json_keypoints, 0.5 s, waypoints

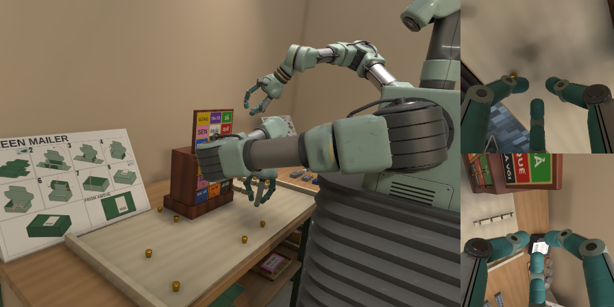R 568 -164 371, 63 5 -77, 66 -56 51, 22, tips 0 -19 147, 16 9 146, -16 9 146. L 431 -37 90, 11 0 -99, 99 0 11, 23, tips 0 20 147, 17 -10 146, -17 -10 146. Base. Camera 14 739 456, 56 -80 -24, -80 -59 9
{"right": {"points": [491.6, -169.7, 463.8, 553.8, -152.5, 360.5, 581.3, -175.7, 381.6], "thumb": [0.0, -19.0, 146.5], "index": [16.1, 9.2, 146.5], "middle": [-16.4, 9.4, 146.3]}, "left": {"points": [417.7, -36.3, 209.5, 452.2, -36.8, 92.5, 409.2, -36.6, 87.9], "thumb": [0.0, 19.9, 146.6], "index": [17.0, -10.1, 146.3], "middle": [-16.7, -9.6, 146.3]}, "base": [0.0, 0.0, 0.000]}

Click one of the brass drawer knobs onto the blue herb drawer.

{"right": {"points": [519.4, -30.6, 500.8, 588.4, -13.3, 401.9, 605.1, -49.1, 416.2], "index": [16.5, 9.3, 146.6], "middle": [-16.8, 9.5, 146.5]}, "left": {"points": [396.5, -26.4, 192.2, 418.3, -27.2, 72.2, 374.5, -27.0, 72.2], "index": [17.0, -10.2, 146.3], "middle": [-16.8, -9.6, 146.3]}, "base": [-0.2, -0.6, 0.000]}
